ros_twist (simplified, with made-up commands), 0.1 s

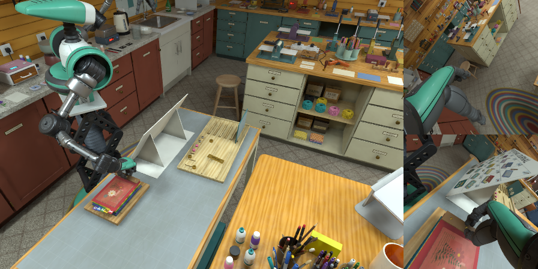R -1 -525 83, 6 5 -100, 86 51 8, 9, tips 16 35 123, 23 55 124, 6 62 126, -10 43 56, -22 42 51. L 506 228 584, 0 0 -100, -100 0 0, 96, tips 15 12 123, 21 -106 124, 4 -106 125, -13 -107 122, -28 -104 102. Base. Camera -196 -1410 977, 45 65 -61, 83 -56 1

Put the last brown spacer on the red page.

right_twist: {linear: {x: 0.000, y: 0.000, z: 0.000}, angular: {x: 0.00, y: 0.00, z: 0.00}}
right_gripper: {position: 0.000}
right_thumb: {thumb_x: -0.009, thumb_y: -0.059, thumb_z: 0.015}
right_index: {index_x: 0.000, index_y: 0.050, index_z: 0.000}
right_middle: {middle_x: 0.003, middle_y: 0.041, middle_z: 0.010}
right_ring: {ring_x: 0.001, ring_y: -0.012, ring_z: 0.023}
right_little: {little_x: 0.000, little_y: 0.000, little_z: 0.000}
left_twist: {linear: {x: 0.000, y: 0.000, z: 0.000}, angular: {x: 0.00, y: 0.00, z: 0.00}}
left_gripper: {position: 0.096}
left_thumb: {thumb_x: 0.000, thumb_y: 0.000, thumb_z: 0.000}
left_index: {index_x: 0.000, index_y: 0.000, index_z: 0.000}
left_middle: {middle_x: 0.000, middle_y: 0.000, middle_z: 0.000}
left_ring: {ring_x: 0.000, ring_y: 0.000, ring_z: 0.000}
left_little: {little_x: 0.000, little_y: 0.000, little_z: 0.000}
cmd_vel: {linear: {x: 0.000, y: 0.000}, angular: {z: 0.00}}
